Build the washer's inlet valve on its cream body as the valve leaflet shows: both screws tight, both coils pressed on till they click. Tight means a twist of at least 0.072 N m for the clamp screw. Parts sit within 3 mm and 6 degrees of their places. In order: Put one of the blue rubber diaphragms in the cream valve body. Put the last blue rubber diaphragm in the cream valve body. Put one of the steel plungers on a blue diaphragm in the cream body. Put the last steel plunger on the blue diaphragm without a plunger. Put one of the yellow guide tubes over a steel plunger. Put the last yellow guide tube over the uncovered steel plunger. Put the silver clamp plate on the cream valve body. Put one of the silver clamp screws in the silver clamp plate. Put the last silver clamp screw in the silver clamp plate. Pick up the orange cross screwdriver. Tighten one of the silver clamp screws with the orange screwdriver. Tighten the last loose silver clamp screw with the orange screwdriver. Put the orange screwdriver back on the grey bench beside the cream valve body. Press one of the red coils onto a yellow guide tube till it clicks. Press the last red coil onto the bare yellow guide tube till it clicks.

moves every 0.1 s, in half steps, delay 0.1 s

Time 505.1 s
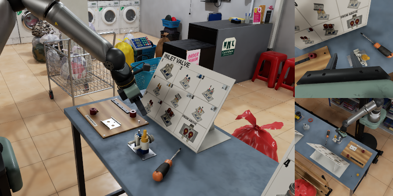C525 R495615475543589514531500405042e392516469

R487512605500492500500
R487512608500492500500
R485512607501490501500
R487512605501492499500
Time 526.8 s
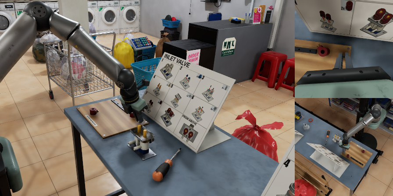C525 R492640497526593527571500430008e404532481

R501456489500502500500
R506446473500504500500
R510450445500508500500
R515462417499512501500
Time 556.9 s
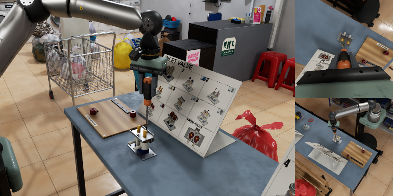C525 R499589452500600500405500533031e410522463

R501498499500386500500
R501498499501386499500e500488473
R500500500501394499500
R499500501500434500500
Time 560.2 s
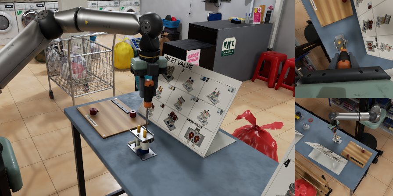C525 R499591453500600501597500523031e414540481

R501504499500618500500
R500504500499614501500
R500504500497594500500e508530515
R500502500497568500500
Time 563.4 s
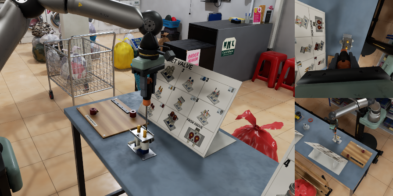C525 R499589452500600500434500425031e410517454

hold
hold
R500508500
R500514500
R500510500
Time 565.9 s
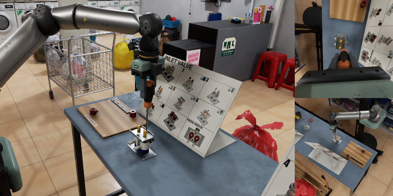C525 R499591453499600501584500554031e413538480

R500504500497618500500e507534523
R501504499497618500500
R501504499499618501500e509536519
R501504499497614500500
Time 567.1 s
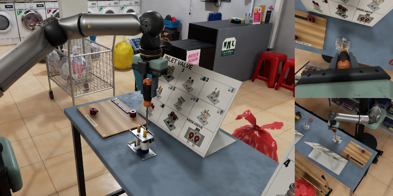C525 R499590453500600500592500460031e415543482

R499498501500386500500
R500500503500386500500e491474484
R500498500500386500500
R499500499500386500500
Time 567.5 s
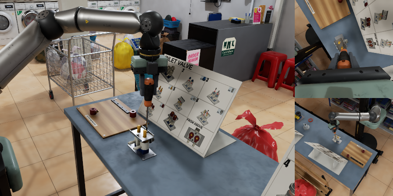C525 R499590453500600500589500546031e413537479

R499500499501386499500e491470478
R499498499501386499500
R500498500500386500500
R499500499500384500500e493474474
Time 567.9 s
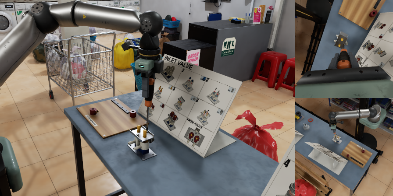C525 R499590453500600501532499595031e411532475

R500500500500384500500
R500500500500386500500
R500498500501386499500e493476471
R499498499501386499500
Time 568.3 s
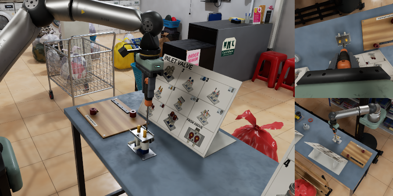C525 R499590453500600500437499578031e410524467

R500500500499386499500
R500500497500386500500e499482472
R500498500500384500500
R500498500501384499500
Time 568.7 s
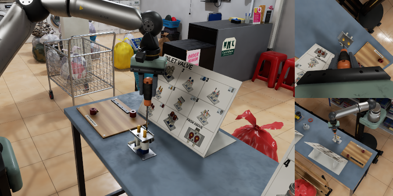C525 R499590452500600500400500500031e410520460

R501498499501386499500
R501500499500394500500e501492477
R501500501500436500500
R500500503500478500500
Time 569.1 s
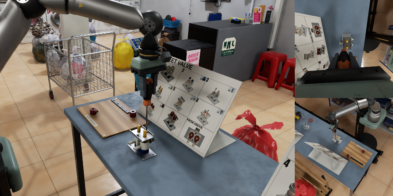C525 R499590452500600500431500428031e410518455

hold
hold
R500506500
R500514500
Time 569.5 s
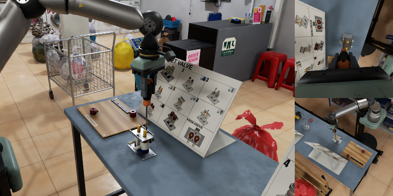C525 R499590452500600500434500425031e410518455

hold
R500504500
hold
hold
R499504501500526500500
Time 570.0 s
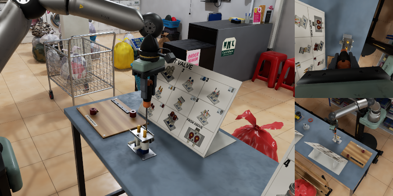C525 R499591452500600500434500425031e410518455

R497504500500558500500
R497504500500586500500
R499504501500606500500e499516533
R500504503499616501500
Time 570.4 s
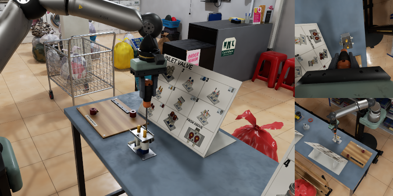C525 R499591452500600501403501477031e410520459

R500504503499618501500
R499504501500616500500
R499504501500618500500e502522536
R500504503500618500500
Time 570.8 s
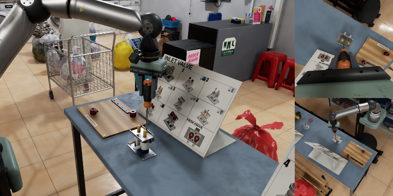C525 R499591452500600501421500562031e410524466

R501504504499616501500
R501504504500618500500e505530536
R501504501500618500500
R501504501499616499500
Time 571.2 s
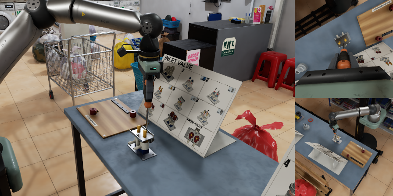C525 R499591453499600501499499600031e411530473

R501504501499618499500e507532532
R501504501499618499500
R501504501497618500500
R503504500499616499500e510536526
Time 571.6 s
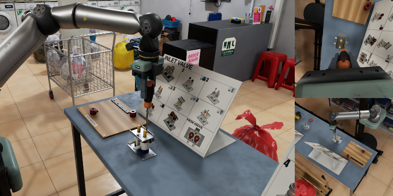C525 R499591453500600501578500563031e412536478

R501504499500616500500
R503504500497618500500e510536523
R501504499497618500500
R501504499497618500500e510536520
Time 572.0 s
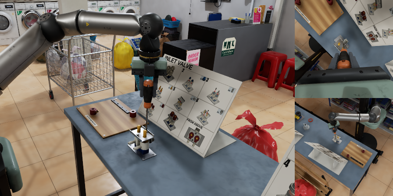C525 R499591453500600501598501479031e415543483

R500504497497614500500
R500504500497594500500
R500502500497570500500e505522512
R501496499499530501500
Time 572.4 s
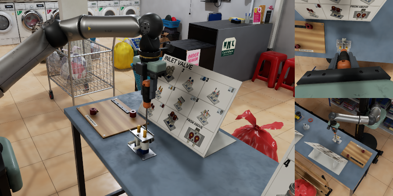C525 R499591453500600501565501424031e416547485

R501490499500488500500
R501490499499440499500
R500496503500402500500e492478491
R500498503500388500500
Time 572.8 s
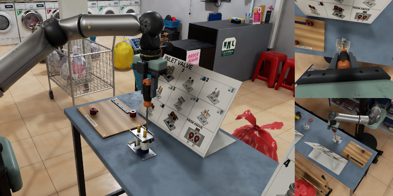C525 R500590453500600500587500451031e416545484

R500498500501388499500e490472485
R497498500500386500500
R500500500500386500500e491472484
R499498501500384500500
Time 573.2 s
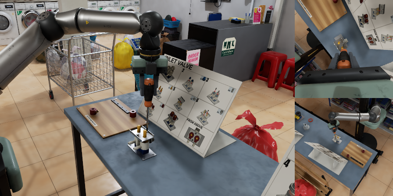C525 R499590453500600500597500525031e414540481

R497500500500384500500
R499500499500386500500e493472477
R500498500500386500500
R500498500500386500500e494474476
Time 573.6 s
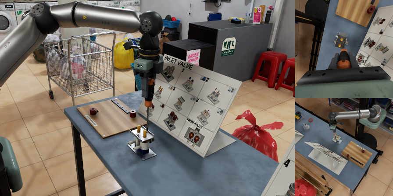C525 R499590453500600500542500591031e412533476

R499498499500386500500
R500502500500386500500
R499500499500384500500e496474471
R499498499500384500500
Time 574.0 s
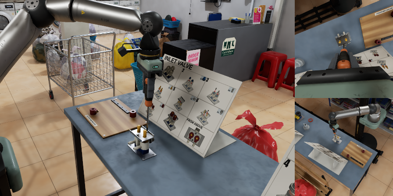C525 R499590453500600500446500584031e410526469

R500500500500386500500
R501500499503386500500e499482472
R501498499503386500500
R500498500500386500500
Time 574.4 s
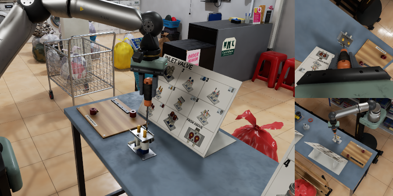C525 R499590452500600501402500522031e410522463

R500498500499384499500
R501500499501386499500e499486474
R500500500501394499500
R500500500500434500500
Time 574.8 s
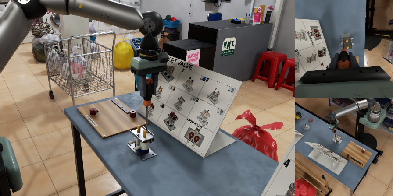C525 R499590452500600501427500432031e410518455

R500498500500478500500
hold
hold
R500500500
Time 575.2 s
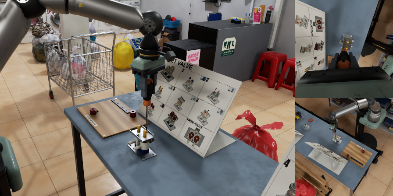C525 R499590452500600501434500425031e410518455

hold
R500504500
R500512500
R500512500
R500506500
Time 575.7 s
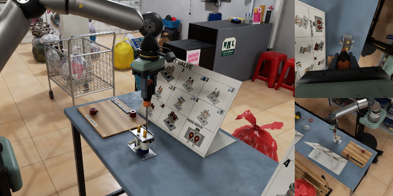C525 R499591452500600501434500425031e410518455

R500506500
hold
hold
hold
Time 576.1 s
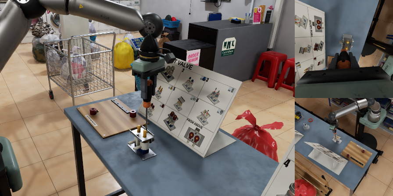C525 R499591452500600501434501425031e410518455

R499504501500526500500
R499504501500558500500
R497504503499586501500
R497504503499606501500e499518533
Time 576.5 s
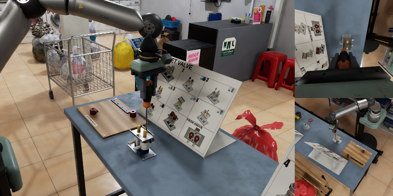C525 R499591452500600501415501448031e410519457

R499504501500614500500
R499504501500616500500
R500504503500618500500e504522534
R500504503499618501500
